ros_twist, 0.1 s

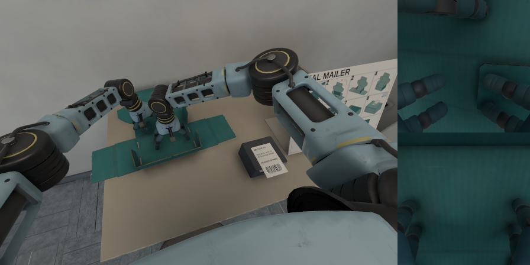R 495 -43 14, 1 0 -100, -1 100 0, 112, tips 18 -64 131, 19 66 131, -19 66 131, -19 -64 131. L 597 13 15, 1 -29 -96, -1 96 -29, 37, tips 19 27 111, 19 -26 111, -19 -26 111, -19 28 112. Base. Head -20 54. Camera 118 -26 566, 55 -20 -81, -34 -94 0

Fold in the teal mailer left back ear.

right_twist: {linear: {x: 0.000, y: 0.000, z: 0.000}, angular: {x: 0.00, y: 0.00, z: 0.00}}
right_gripper: {position: 0.099}
right_thumb: {thumb_x: 0.000, thumb_y: 0.000, thumb_z: 0.000}
right_index: {index_x: 0.000, index_y: -0.014, index_z: 0.002}
right_middle: {middle_x: 0.000, middle_y: 0.000, middle_z: 0.000}
right_ring: {ring_x: 0.000, ring_y: 0.000, ring_z: 0.000}
left_twist: {linear: {x: 0.038, y: 0.104, z: 0.106}, angular: {x: 0.46, y: -0.55, z: 0.05}}
left_gripper: {position: 0.032}
left_thumb: {thumb_x: 0.000, thumb_y: -0.019, thumb_z: -0.008}
left_index: {index_x: 0.000, index_y: 0.000, index_z: 0.000}
left_middle: {middle_x: 0.000, middle_y: 0.000, middle_z: 0.000}
left_ring: {ring_x: 0.000, ring_y: -0.011, ring_z: -0.005}
cmd_vel: {linear: {x: 0.000, y: 0.000}, angular: {z: 0.00}}
head: {pan: 0.00, tilt: 0.00}
